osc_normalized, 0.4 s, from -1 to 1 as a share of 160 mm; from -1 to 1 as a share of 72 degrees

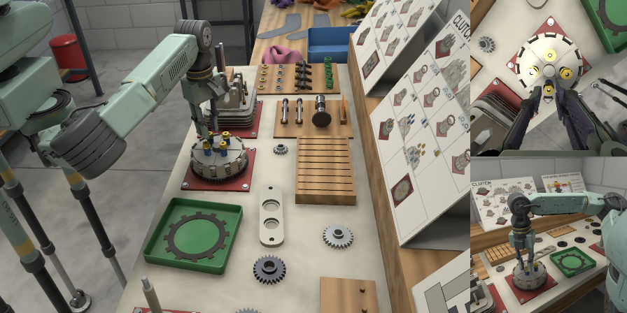R 576 121 123, 1 0 -100, -67 -74 0, 25. Base. Camera 832 -716 691, -18 77 -61, 98 16 -9

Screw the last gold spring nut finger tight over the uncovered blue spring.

[-0.122, -0.002, 0.341, 0.000, 0.002, -0.001, 0.21, 0.000, 0.000, 0.000]
